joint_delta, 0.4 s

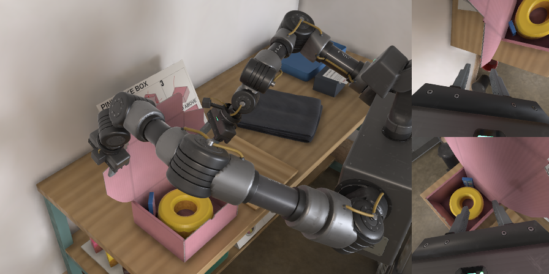R joints 112 8 -100 105 -62 -15 -38, 568 42 263, 51 33 -80, 68 -72 14, 53. L joints 124 28 -128 68 -55 27 -148, 718 312 325, 39 -16 -91, -88 22 -42, 44. Torso joints 714. Base. Camera 46 980 1188, 37 -67 -64, -88 -48 1

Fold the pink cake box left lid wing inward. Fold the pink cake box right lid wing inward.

R599542452322425896095491 L500500499497500502498500 T499 B500500500
